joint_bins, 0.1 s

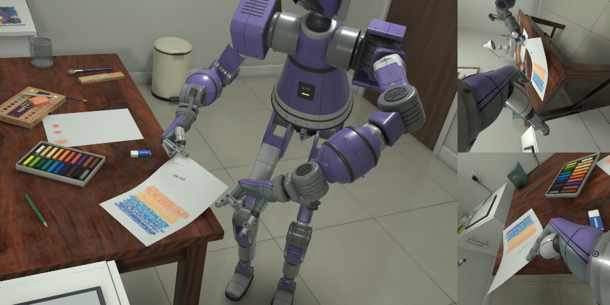R joints -8 23 18 134 34 -45 86, 394 -258 74, 57 69 -45, 59 -72 -36, 0, tips 6 59 117, 21 28 115, 6 47 62, -10 43 56. L joints 121 22 -124 67 -2 37 25, 617 -21 114, 56 -43 -71, 62 79 0, 72, tips 15 12 123, 16 -106 124, 6 -44 74, -10 -40 66. Torso joints 395. Camera 1600 241 941, -81 -24 -53, -36 92 13

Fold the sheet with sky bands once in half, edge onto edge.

121 121 123 126 119 148 118 0 128 128 128 128 128 128 128 128 128 128 128 128 128 128 128 128 128 128 128 191 128 128 128 128 128 128 128 128 128 128 128 128 128
